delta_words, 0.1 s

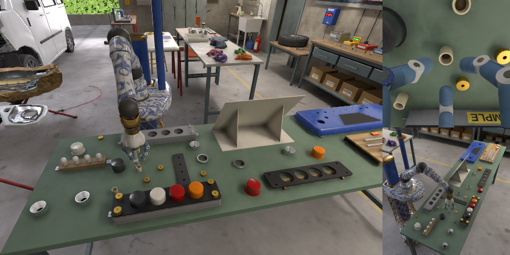R -227 623 661, -1 100 0, 95 1 -31, 37, tips 0 -26 147, 23 13 147, -23 13 146. Base. Camera 700, 1 57 82, 100 -1 0

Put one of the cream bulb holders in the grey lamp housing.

R down 22 near 1 tipaway 0 open 1t500500500i500500500m499500501
